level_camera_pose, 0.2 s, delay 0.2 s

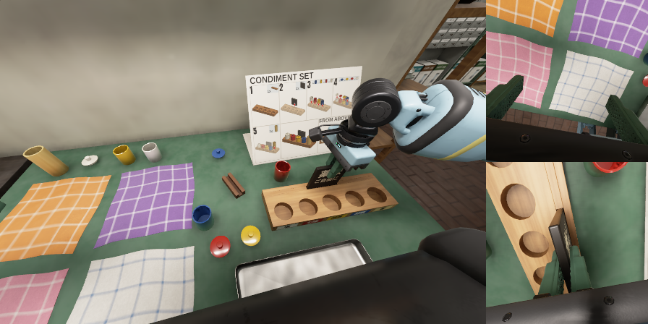R 248 361 287, 1 100 1, -19 -1 98, 9. L -371 183 78, 0 100 -1, 98 0 21, 110. Base. Head -12 48. Camera 463, 0 74 67, 100 0 0
R562590322501600501481499598009 L407546269500600499598500521110 B500500500 E500500

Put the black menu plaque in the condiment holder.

R562591322501600501481499598007
